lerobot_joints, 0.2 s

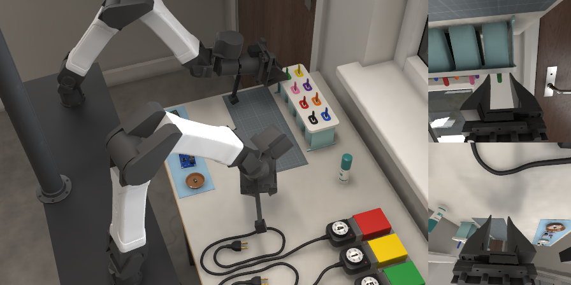R joints 10 12 121 23 70 -53, 420 -210 58, 32 40 -86, -90 42 -13, 34. L joints 22 39 109 -45 108 5, 624 122 98, 98 -6 -20, 6 100 -2, 41. Camera 79 -955 1171, 20 63 -75, 94 -35 -5
{"right_j1.pos": 10.2, "right_j2.pos": 11.8, "right_j3.pos": 120.9, "right_j4.pos": 23.4, "right_j5.pos": 70.3, "right_j6.pos": -52.6, "right_grip.pos": 45, "left_j1.pos": 22.4, "left_j2.pos": 38.5, "left_j3.pos": 108.9, "left_j4.pos": -45.3, "left_j5.pos": 108.4, "left_j6.pos": 4.9, "left_grip.pos": 54}

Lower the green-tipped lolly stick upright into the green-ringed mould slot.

{"right_j1.pos": 10.2, "right_j2.pos": 11.7, "right_j3.pos": 121.1, "right_j4.pos": 23.1, "right_j5.pos": 70.3, "right_j6.pos": -52.6, "right_grip.pos": 80, "left_j1.pos": 23.1, "left_j2.pos": 30.4, "left_j3.pos": 115.2, "left_j4.pos": -40.8, "left_j5.pos": 109.2, "left_j6.pos": 5.6, "left_grip.pos": 80}
